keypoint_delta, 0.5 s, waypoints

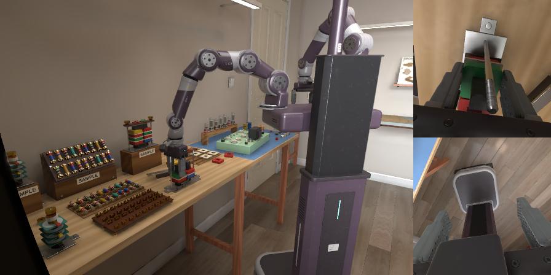R 536 195 1451, 0 100 0, 99 0 15, 94. L -130 428 1031, 0 100 0, -80 0 60, 51. Base. Camera 498, 0 26 97, 100 0 0

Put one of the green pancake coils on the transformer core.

R500500500 L500504501489500507510500491 B500500500
